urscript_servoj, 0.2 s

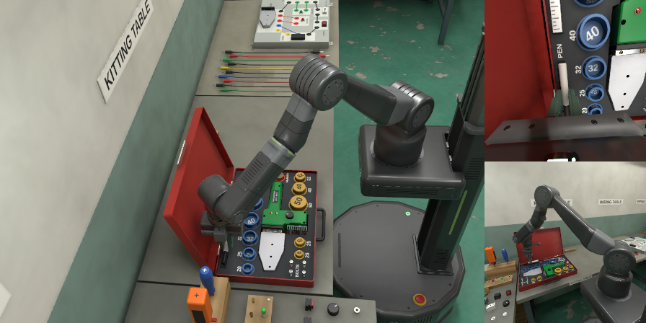R joints -43 59 65 0 56 -47, 557 373 54, 0 0 -100, -100 0 0, 12. Torso joints 435. Base. Camera 313 1118 1191, 15 -68 -72, -99 -12 -9
servoj([-0.7493, 1.0310, 1.1265, -0.0022, 0.9808, -0.8188])
rq_move(227)
set_torso([0.435])
set_base([0.000, 0.000, 0.0000])

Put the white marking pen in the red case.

servoj([-0.7500, 1.0333, 1.1287, -0.0024, 0.9763, -0.8179])
rq_move(237)
